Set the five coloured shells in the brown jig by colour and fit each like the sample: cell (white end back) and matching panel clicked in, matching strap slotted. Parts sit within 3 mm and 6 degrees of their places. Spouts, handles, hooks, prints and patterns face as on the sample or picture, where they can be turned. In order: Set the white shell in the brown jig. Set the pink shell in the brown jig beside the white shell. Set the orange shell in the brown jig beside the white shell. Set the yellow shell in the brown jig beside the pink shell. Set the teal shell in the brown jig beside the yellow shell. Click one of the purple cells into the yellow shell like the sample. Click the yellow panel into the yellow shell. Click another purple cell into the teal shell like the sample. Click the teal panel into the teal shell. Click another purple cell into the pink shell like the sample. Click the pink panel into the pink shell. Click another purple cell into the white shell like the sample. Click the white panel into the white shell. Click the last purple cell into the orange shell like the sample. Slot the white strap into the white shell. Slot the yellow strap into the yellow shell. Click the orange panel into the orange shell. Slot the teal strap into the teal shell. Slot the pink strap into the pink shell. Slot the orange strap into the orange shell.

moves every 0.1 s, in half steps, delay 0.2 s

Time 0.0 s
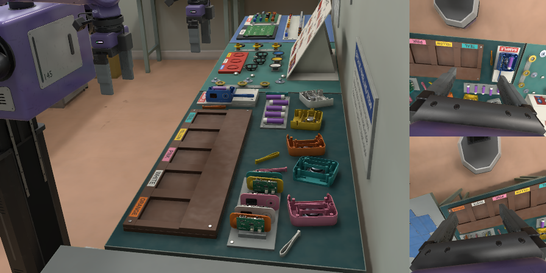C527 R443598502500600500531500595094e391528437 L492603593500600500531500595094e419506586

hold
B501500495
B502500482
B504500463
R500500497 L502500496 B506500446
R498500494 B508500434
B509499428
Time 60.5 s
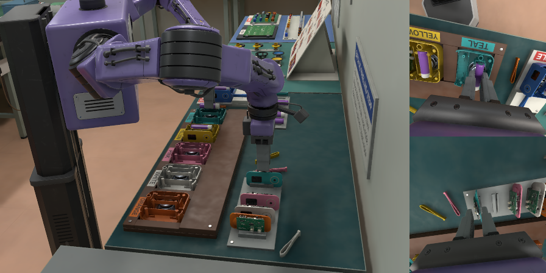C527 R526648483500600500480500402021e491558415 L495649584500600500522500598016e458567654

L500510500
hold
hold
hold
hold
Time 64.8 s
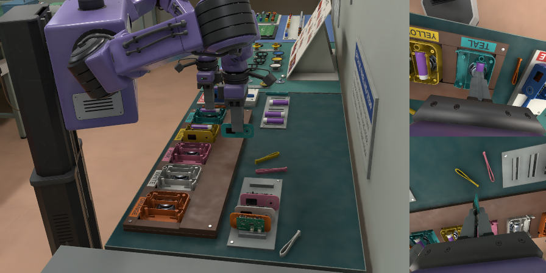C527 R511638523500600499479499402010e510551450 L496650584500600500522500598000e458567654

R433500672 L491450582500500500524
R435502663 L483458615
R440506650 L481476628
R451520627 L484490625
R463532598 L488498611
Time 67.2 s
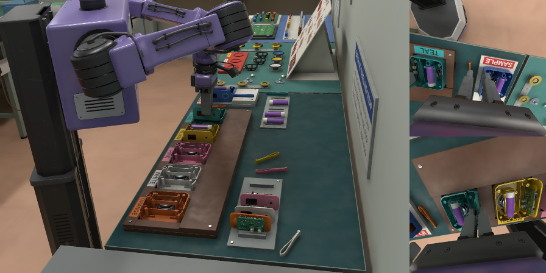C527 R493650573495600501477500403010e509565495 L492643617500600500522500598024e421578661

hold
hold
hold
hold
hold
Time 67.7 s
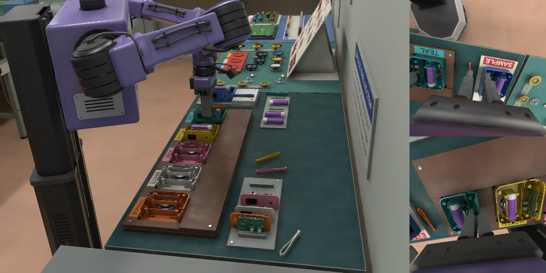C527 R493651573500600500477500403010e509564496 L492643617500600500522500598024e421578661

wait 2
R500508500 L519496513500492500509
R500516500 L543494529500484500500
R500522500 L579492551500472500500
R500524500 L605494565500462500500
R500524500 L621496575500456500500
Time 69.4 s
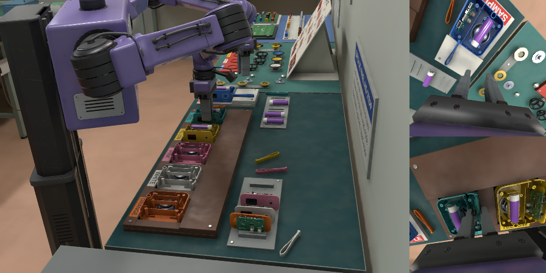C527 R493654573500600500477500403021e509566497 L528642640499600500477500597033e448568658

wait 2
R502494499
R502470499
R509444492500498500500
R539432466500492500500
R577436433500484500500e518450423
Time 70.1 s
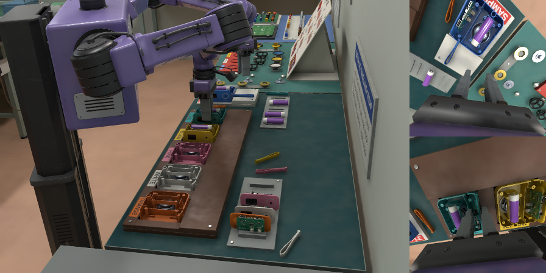C527 R493651573500600500477500403021e509564496 L528642640500600500477500597033e448567658

R613458404498478501500
R631476389498472501500
R637492381498472501500
R639496379500470500500
R639500379500470500500
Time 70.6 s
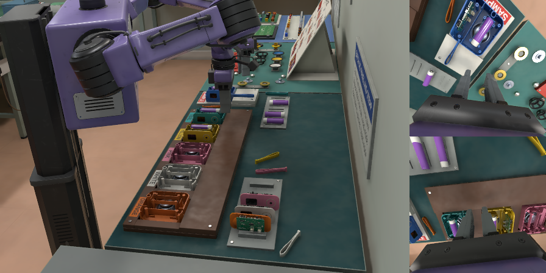C527 R513642556500600500491500400021e513557478 L528642640500600500477500597033e448567658

R639500379499470498500
R636500382499472498500
R631500386499474498500
R621500398500476500500
R605500411500478500500
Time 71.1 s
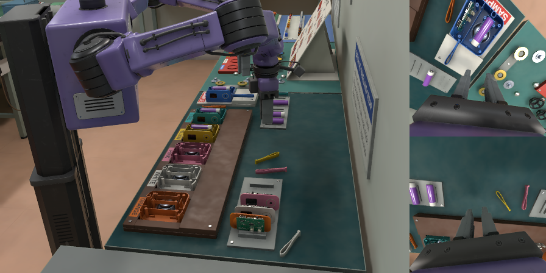C527 R540642533500600500510500401021e513557459 L528642640500600500477500597033e448567658

R585500427500482500500
R565500444499486498500
R541500465499490498500
R521500482
hold
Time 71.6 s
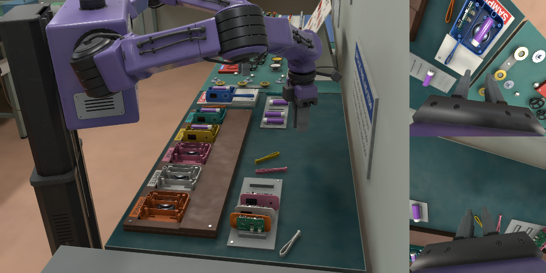C527 R557642519500600500522500402021e513559453 L528642640500600500477500597033e448567658

hold
hold
B500500499
B497500492
B493500477
B488500459
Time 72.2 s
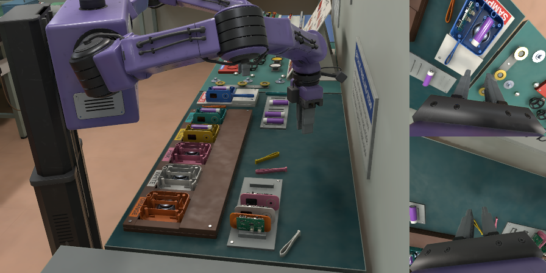C527 R558642517500600500523500403021e512559452 L528642640500600500478500597033e448567658

R498498494 L499496496 B483501443
L500496494502500499500 B479501432
R498498494500502500500 L500498494 B477502424
B476502421
B477502422
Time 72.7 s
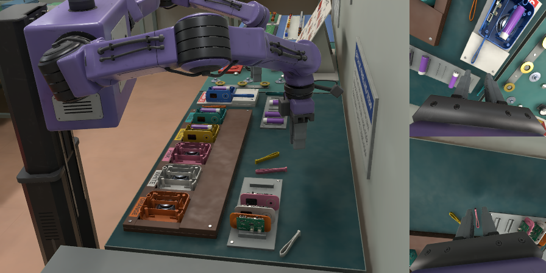C527 R545642490500600500504500400021e488559435 L539642616500600500496500600033e464567649

B478502430
R500500500 L500500500 B482501440
B486501455
B491501471
R504502505 L501502504
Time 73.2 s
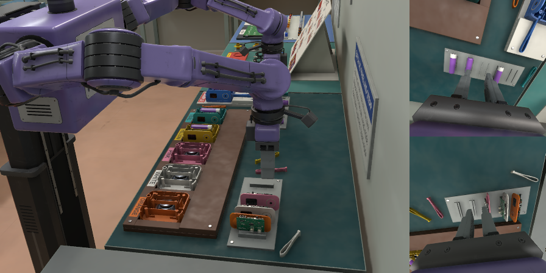C527 R524642462500600500481500402021e456559421 L546642586500600500519500598033e482567635

R504502505500498500500 L500502506
hold
hold
hold
hold
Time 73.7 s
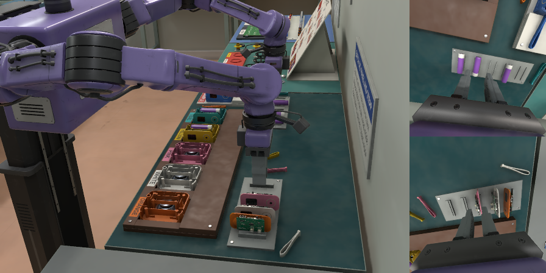C527 R522643460500600500479500402021e453559421 L547642584500600500521500598033e482567634

hold
hold
B500500500
hold
hold
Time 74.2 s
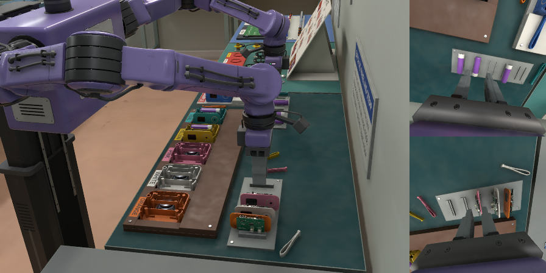C527 R522643460500600500479500402021e453559421 L547642584500600500521500598033e482567634

L502512496
L503526495
L503540495
L503546497500502500500
L502546499
L500546500
L500546500
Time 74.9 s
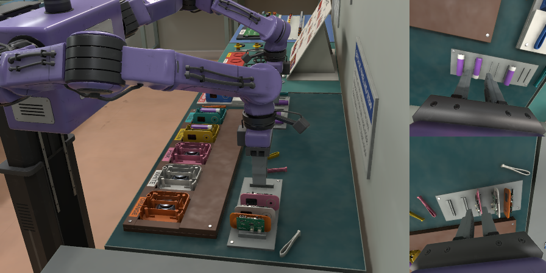C527 R522643460500600500479500402021e453559421 L547648583500600500521500598033e484568632

L499546498
L500540497
L500532500
L500520500
L500512500
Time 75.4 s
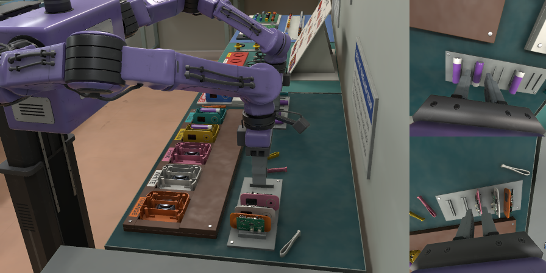C527 R522643460500600500479500402021e453559421 L547657583500600500522500598033e486570630

hold
hold
hold
L500500500500500500467
hold
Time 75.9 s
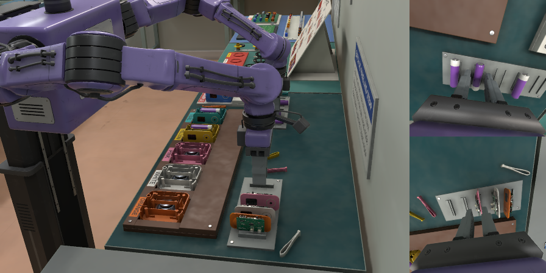C527 R522643460500600500479500402021e453559421 L547659583500600500522500598033e486571630

hold
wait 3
L500474500
L497446497
L485414486e480482517
L465400469e476478521
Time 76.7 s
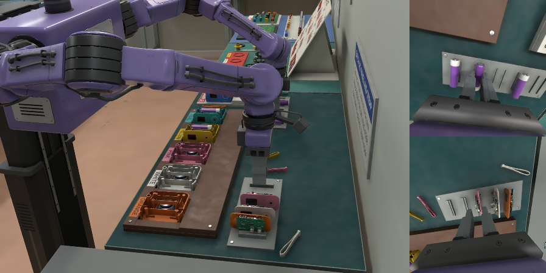C527 R522643460500600500479500402021e453559421 L547658583500600500522500598016e486570630

L433416441e479484518
L405444415e486486512
L384474397
L376490388
L373498385
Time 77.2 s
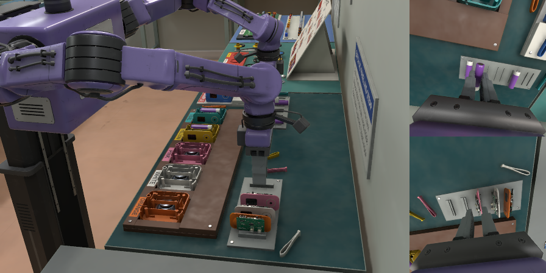C527 R522642460500600500479500402021e453559421 L537643574501600500522500598016e482566634

L371500385
L371500385e540476452
L371500385
L371502385
L372502386e558466402
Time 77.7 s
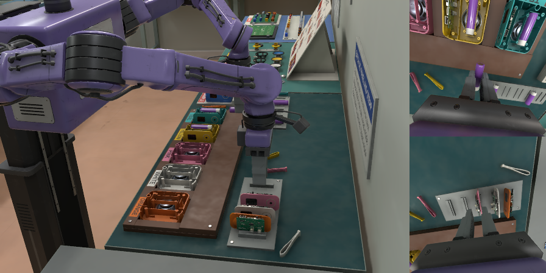C527 R522643460500600500479500402021e453559421 L513642552501600501522499598016e488562626

L378504394e554470392
L389506403e549476391
L407512417e540484396
L424520434e532494409
L449528457
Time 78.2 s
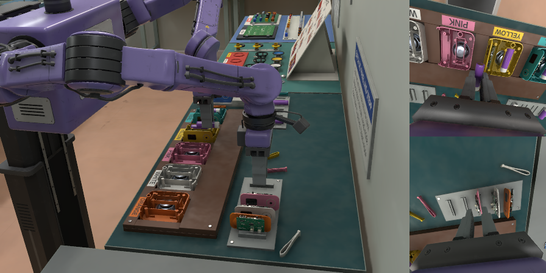C527 R522643460500600500479500402021e453559421 L490642531501600501522499598016e499556606

L472534477
L489526491
hold
L500506500
hold
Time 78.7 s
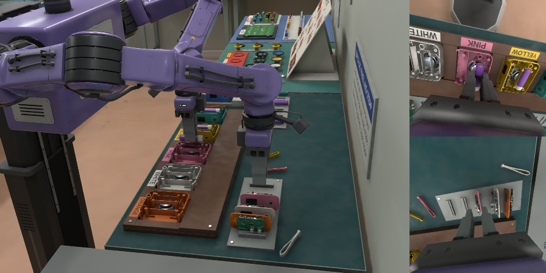C527 R522643460500600500479500402021e453559421 L482647524500600500522500598016e502557597

hold
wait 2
L502504499
L500508497
L500516497
L499520498
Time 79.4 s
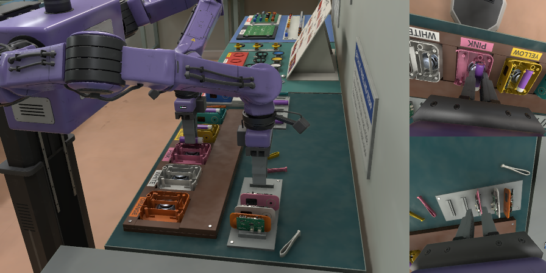C527 R522643460500600500479500402021e453559421 L482648524500600500522500598016e502557597

L500520500
L500516500
L500510500
hold
hold
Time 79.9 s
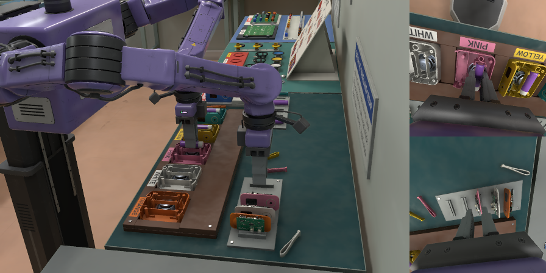C527 R522643460500600500479500402021e453559421 L482651523500600500522500598016e503559596

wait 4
L498496501
L498490501
L498482501
L500480500e497494508
L500484500
hold
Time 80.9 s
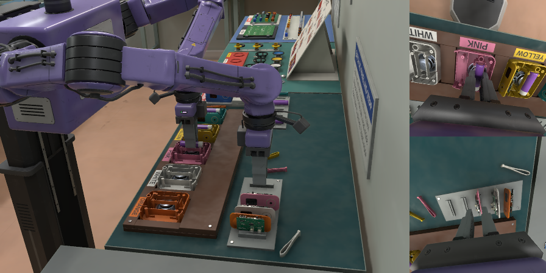C527 R522643460500600500479500402021e453559421 L482650524500600500522500598016e502558596

hold
hold
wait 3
L500504500
L500508500
L499512498
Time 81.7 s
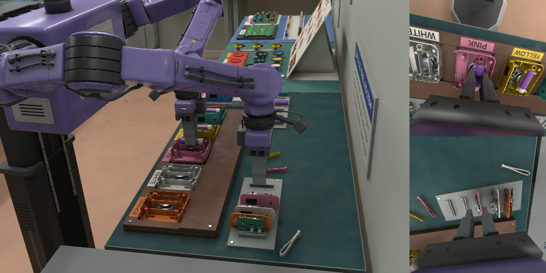C527 R522642460500600500479500402021e453559421 L482649524500600500522500598016e502558597

L497514500
L497512500
L497512500
L496508501
hold
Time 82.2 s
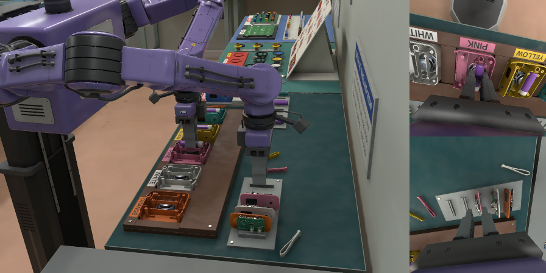C527 R522643460500600500479500402021e453559421 L482651523500600500522500598016e503559596

L494502502
hold
hold
hold
L496508501
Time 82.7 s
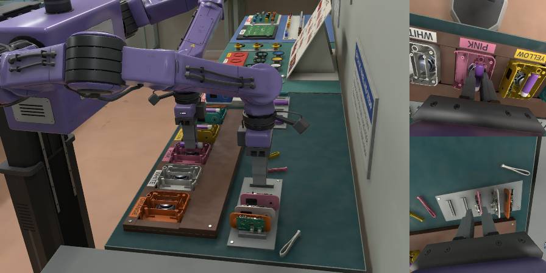C527 R522643460500600500479500402021e453559421 L482652523500600500522500598016e503559595

L496512501
L496516501
L497518503
hold
hold
hold
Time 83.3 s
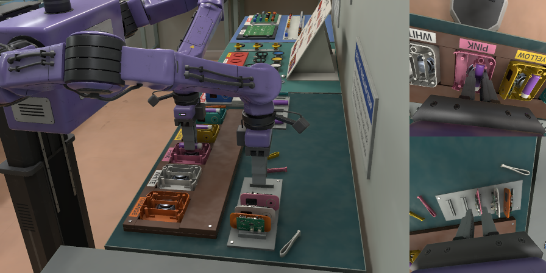C527 R522642460500600500479500402021e453559421 L481652523500600500522500598016e503559595

R500514497 L498508501501502502510
R500528494500502500500 L500500503501502502507
R500540494 L501500502
R502544496 L502490499
R499544498 L500480500e498496510
R498542501 L500470500
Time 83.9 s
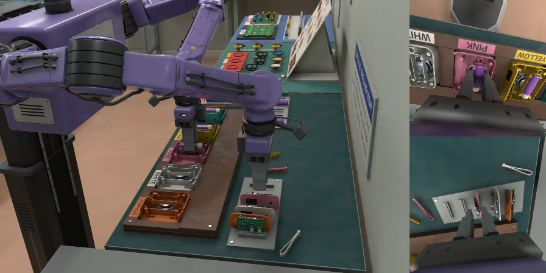C527 R522647459500600500479500402021e454562421 L481653524500600500522500597023e503559595

R498538501 L500468500
R500532500 L500476500500500500477
R500522500
L500496500
R500506500
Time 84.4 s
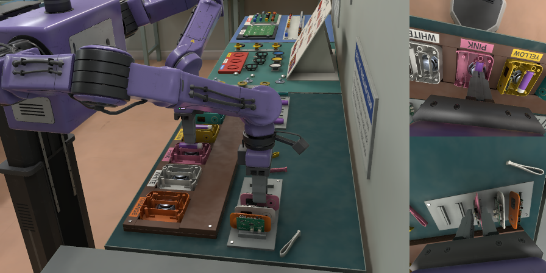C527 R522655459500600500479500402021e455565421 L481648524500600500522500597000e502557597

R500502500 L500502500
R500502500500500500479
hold
hold
hold
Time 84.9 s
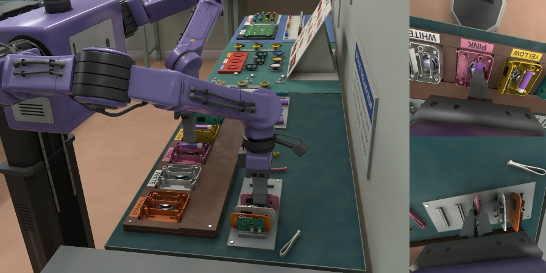C527 R522655459500600500479500402010e455566421 L481648524500600500522500597000e502557596

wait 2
L500506500
L500510500
L500514500
R500496500 L500514500
R500472500 L500512500
R497442503 L500514500
R483414520 L500520500
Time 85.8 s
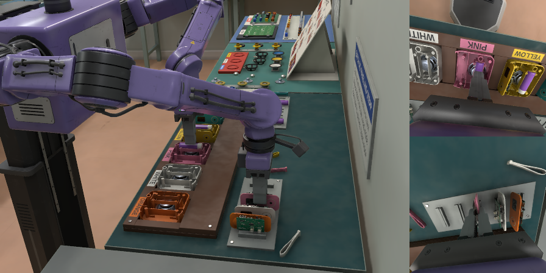C527 R522655459500600500479500402010e455565421 L481650524500600500522500597000e502558596

R463402546 L500522500
R435422583 L500524500
R411450611 L500522503
R395480629 L500500503e499504508
R390494635 L506476510e493492525
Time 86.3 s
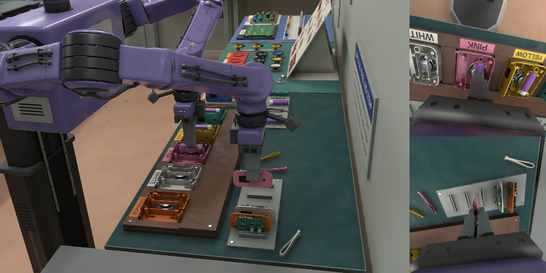C527 R515640467501600500479500402010e452556420 L481650523500600500523500597000e503558595

R387500638 L534460539e478490569
R385500642 L566450575500498500533e459492615
R387502635 L592462609
R398508626 L605478626500498500500
R415520603 L613492633500498500500e421534638
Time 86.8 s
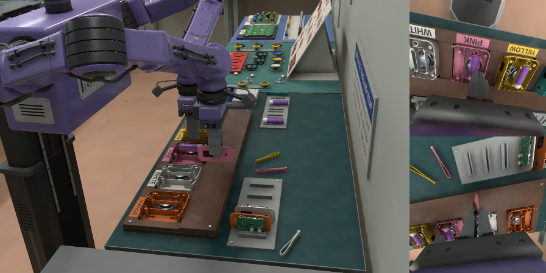C527 R494638493500600500478500402010e455552427 L487645530500600500522500598031e498558609

R436532579 L615498633e418542622
R458540550 L617500634e419546605
R477542525 L615500636502498499500e425540584
R492530509 L617500637e436536564
R498518501 L617502637e447532549
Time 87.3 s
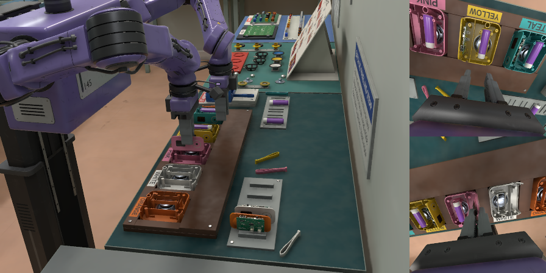C527 R479643511500600500479500402010e461555437 L509643555500600499521501598033e482565633

L617502637503498500500
L617502637
L617500637502496499500
L614500634
L610504627
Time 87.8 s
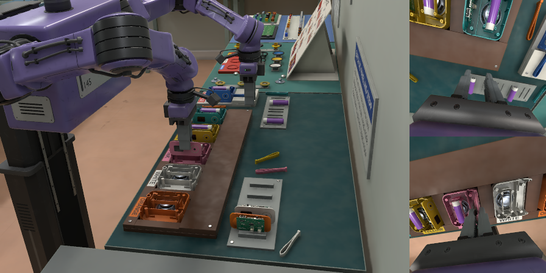C527 R479646512500600500478500402010e462556437 L532643581499600500520501598033e475569640

L600512615
L579528591
L556544565
L533550538
L516548518
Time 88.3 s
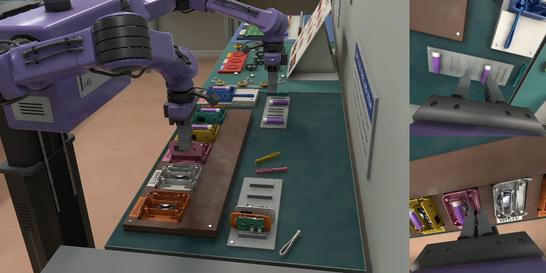C527 R479646512500600500479500402010e462556437 L551646604500600499518501598033e478569638

L507532505
hold
hold
hold
L500500500
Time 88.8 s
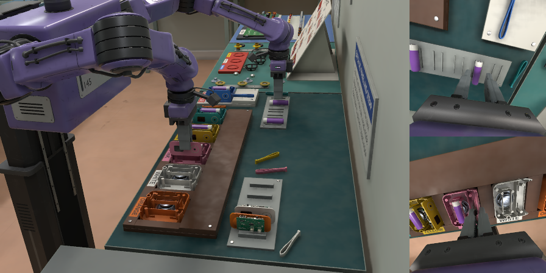C527 R479646512500600500479500402010e462556437 L554653607500600500518500598033e480570636

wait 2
R500504503501500504500
R501510504504500510500
R501518504
R501520502501500507500
R503518500500500503500
R504510499
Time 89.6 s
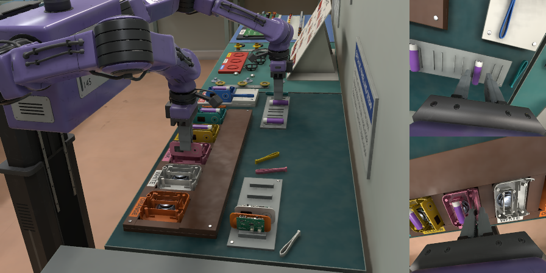C527 R479648512496600501478500402010e462558437 L554653607500600500518500598033e480570636

R502508499499500496500
R500506500499500490500
R498506501498500489500
hold
hold
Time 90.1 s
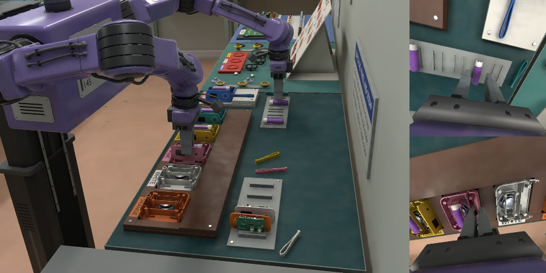C527 R480650512498600501478500402010e463559438 L554653607500600500518500598033e480570636

hold
hold
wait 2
R499508498 L499506498500498500500
R500516497 L500514497
R500524497 L500522497e505508496
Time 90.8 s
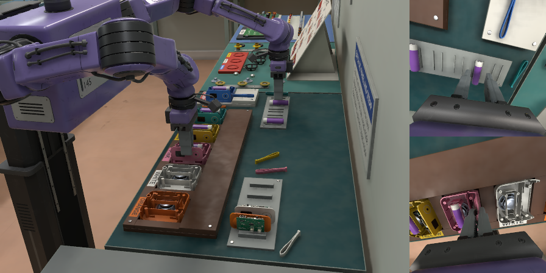C527 R479651512500600500479500402010e463559439 L554653607500600500518500598033e480570636

R502526499 L502524499e510512494
R500526500 L500524500
R500524500 L500520500
R498526501 L500516500
hold
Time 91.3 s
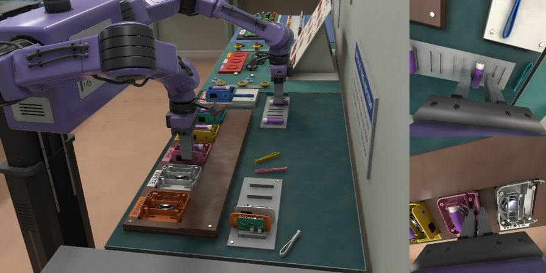C527 R480654512500600500478500402010e463560439 L554657607500600500518500598033e481571635

R500516500
R498506501 L503504500
R498504501 L503502500501500502467
hold
hold
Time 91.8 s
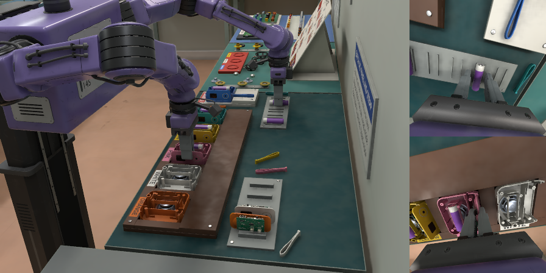C527 R480653512500600500478500402010e463560439 L554659607500600500518500598024e481572635

hold
R498504501500500500511
hold
R500502500
hold
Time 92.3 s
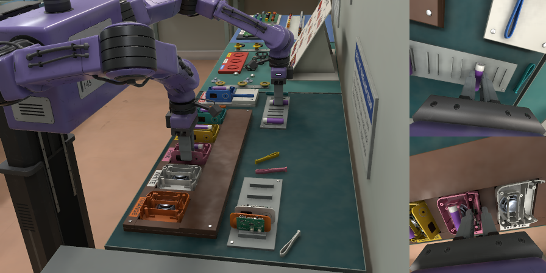C527 R479654512500600500479500402021e464561439 L554659607500600500518500598016e482572635

hold
hold
hold
R502472499 L500474500
R505448490 L497446497500502500500
R527434455 L486414481499514498500
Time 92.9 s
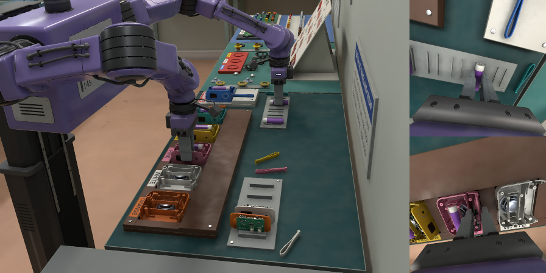C527 R480654512500600500479500402021e463560439 L554659607500600500518500598016e482572635

R549444413 L470402460500532500500
R571462375 L447418424500560500500
R584480353 L429448394501584502500
R589494346 L414476373501600502500e494502505
R592498343 L409492367500608503500
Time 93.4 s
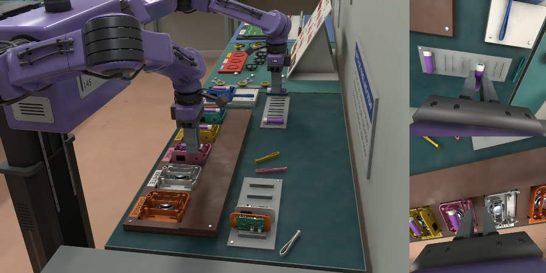C527 R487644499500600500479500402021e456555427 L549644600501600500535500593016e477569638

R590500345 L405498366500610503500
R589500346 L405500366498610501500
R584502353500500500500 L405502363498610501500
R578502364 L403502361498610501500
R568504383 L405502363498610501500
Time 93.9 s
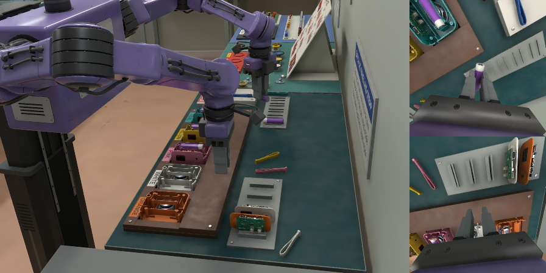C527 R505643469500600500479500402021e448556415 L532642575500600501588500547016e480568636

R555508405 L405500363500612500500e560484435
R537518436 L405500363500610500500e565486422
R521526466 L403500364500610500500e567490410
R508524488 L405500363498610501500e567490397
L405502363498610501500e565492385
